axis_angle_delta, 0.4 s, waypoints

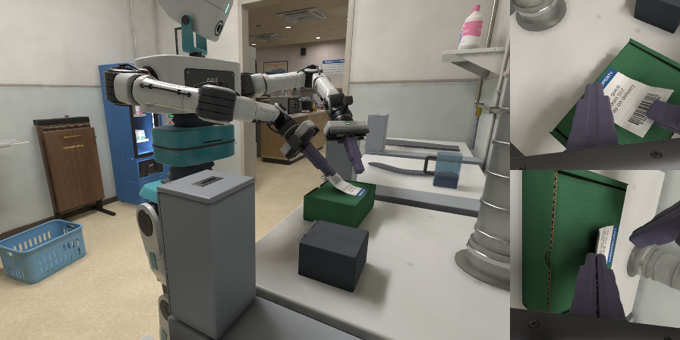R 493 156 970, 75 8 -66, 65 7 76, 0. L 564 198 987, 54 -44 -72, -63 -78 0, 0. Base. Camera 869 -620 1206, -64 73 -26, 75 66 -1

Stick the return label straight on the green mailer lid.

right position: -0.3 -0.1 -2.1; rotation: -0.17 0.57 0.80 0.2; gripper: 0.0
left position: 0.4 -2.9 -3.3; rotation: 0.12 -0.87 0.48 0.1
base: 0.0 0.0 0.0
